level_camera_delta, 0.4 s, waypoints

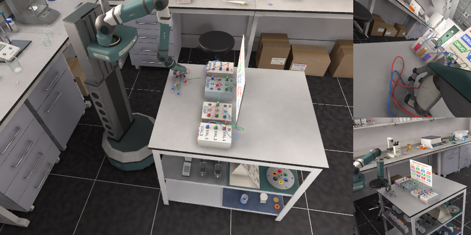R -22 1165 1363, 0 100 1, 100 0 4, 0, tips 18 37 106, 23 48 107, 7 45 63. Base. Camera 1173, -4 76 65, 100 5 0

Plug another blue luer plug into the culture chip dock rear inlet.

R500500500500500500501t501506498i498496497m500500500 B500500500
